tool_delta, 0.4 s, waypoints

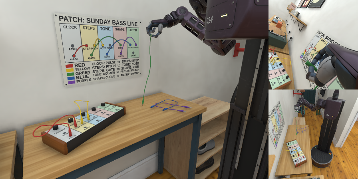R 84 -41 834, -45 88 -17, -89 -46 -1, 0, tips 16 29 91, 16 46 92, 6 38 53, -9 36 47, -18 35 43. Base. Camera 378, 0 28 96, 100 2 0

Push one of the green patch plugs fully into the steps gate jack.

R499501498499500500499t501506497i501494497m500500500r500500500l500500500 B500500500
